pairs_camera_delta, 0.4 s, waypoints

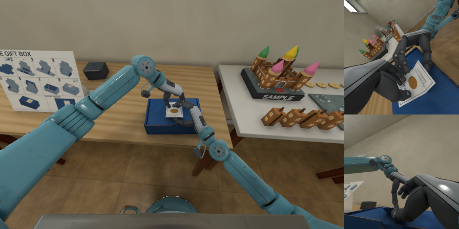R 15 -13 499, -81 -20 55, 10 -97 -21, 39, tips 12 16 123, 21 70 125, 4 70 125. L 7 -44 550, 0 62 79, -99 12 -9, 25, tips 15 -26 125, 21 -67 126, 4 -65 126. Base. Head 0 52. Camera 1301, 0 -62 -78

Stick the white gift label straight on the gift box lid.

R: position x=+1 y=+25 z=-22 rotation rx=-0.3 ry=-0.1 rz=-0.3 grip=-6 thumb thumb_x=+8 thumb_y=+6 thumb_z=+1 index index_x=+0 index_y=+0 index_z=+0 middle middle_x=+0 middle_y=+0 middle_z=+0 | L: position x=-3 y=+9 z=+11 rotation rx=-0.4 ry=-0.9 rz=+0.7 grip=+2 thumb thumb_x=-2 thumb_y=-1 thumb_z=+0 index index_x=+0 index_y=-1 index_z=+0 middle middle_x=+0 middle_y=-4 middle_z=+1 | base forward=+0 left=+0 turn_left=+0.0
